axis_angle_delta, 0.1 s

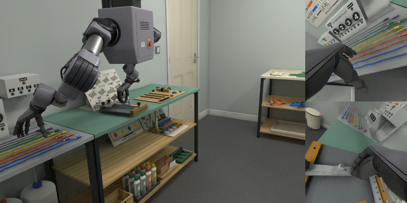R 263 -412 76, -3 6 -100, 56 83 3, 6, tips 15 34 125, 21 55 124, 5 55 126, -12 43 56, -28 40 51. L 320 389 133, 0 0 -100, -100 0 0, 96, tips 15 12 123, 26 -105 124, 5 -106 125, -16 -106 122, -40 -102 103. Base. Camera -539 1197 541, 33 -91 -26, -94 -33 -4

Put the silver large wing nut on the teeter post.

right position: 0.1 -0.1 0.0; rotation: 0.00 0.00 -1.00 9.5; gripper: 0.0; thumb: 0.3 1.3 -0.4; index: -0.1 -0.5 -0.2; middle: 0.0 -0.5 -0.2; ring: 0.0 0.0 0.0; little: 0.0 0.0 0.0
left position: 0.0 0.0 0.1
base: 0.0 0.0 0.0
